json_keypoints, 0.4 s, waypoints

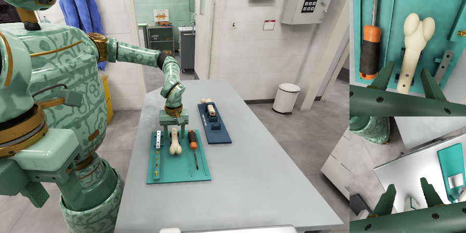R 410 -322 1101, 0 -1 -100, 98 21 0, 51. L 452 125 879, -1 1 -100, -94 -34 0, 55. Base. Camera 634 -413 1345, -26 80 -54, 95 29 -3
{"right": {"points": [410.2, -321.4, 1221.1, 375.4, -329.5, 1101.2, 444.4, -314.7, 1100.9]}, "left": {"points": [452.4, 124.1, 998.5, 416.4, 112.3, 878.7, 487.0, 137.7, 878.4]}, "base": [0.0, 0.0, 0.000]}

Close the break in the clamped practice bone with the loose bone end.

{"right": {"points": [410.3, -321.5, 1221.1, 375.5, -329.6, 1101.2, 444.4, -314.7, 1100.9]}, "left": {"points": [452.7, 123.9, 992.9, 417.0, 111.9, 872.9, 487.6, 137.3, 872.8]}, "base": [0.2, 0.1, 0.000]}
